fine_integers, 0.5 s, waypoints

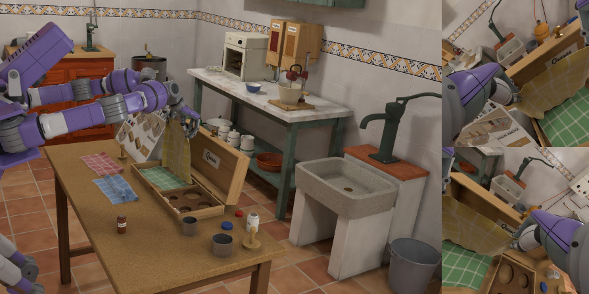R 733 -93 252, -1 0 -100, 100 0 -1, 0, tips 15 43 125, 22 50 126, 3 46 124, -13 47 122. L 733 99 252, 0 0 -100, -100 0 0, 0, tips 15 -41 124, 21 -49 125, 6 -47 126, -13 -47 122. Base. Camera -56 -1684 877, 48 80 -35, 87 -49 8
73277,-9285,25246,-22171,-22220,70,0,1472,4266,12454,2176,5029,12568,260,4596,12432,-1250,4678,12164,73254,9915,25205,22205,-22173,-32,0,1528,-4124,12446,2150,-4941,12539,606,-4698,12576,-1272,-4708,12204,0,0,0

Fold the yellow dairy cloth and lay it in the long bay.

73710,-9295,24946,-22218,-22235,20,0,1956,7536,10779,1842,2843,11494,452,3831,11996,-1251,4680,12168,73649,10010,24963,22256,-22191,20,0,1880,-7363,10716,1862,-2867,11544,473,-3736,12029,-1272,-4703,12204,-4,-20,0
